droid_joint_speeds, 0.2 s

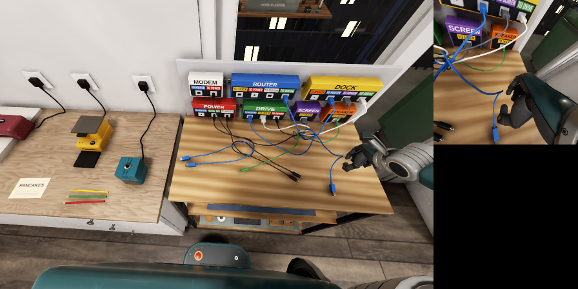R joints 80 92 -110 106 56 -35 74, 434 -447 89, 2 29 -96, 81 -57 -15, 14, tips 17 26 106, 17 66 108, 6 43 74, -10 40 66, -22 39 59. Torso joints 757. Base. Head 3 57. Camera 121 -2 665, 54 3 -84, 5 -100 0

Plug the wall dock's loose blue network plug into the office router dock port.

[-0.09, 0.08, 0.04, -0.10, 0.66, 0.43, -1.24, 0.88, 0.000, 0.007, 0.000, 0.000, 0.000, 0.000, 0.000, 0.000, 0.000, 0.000, 0.000, 0.000, 0.000, 0.000, 0.000, 0.000, 0.000, 0.000, 0.00, 0.00, 0.00]
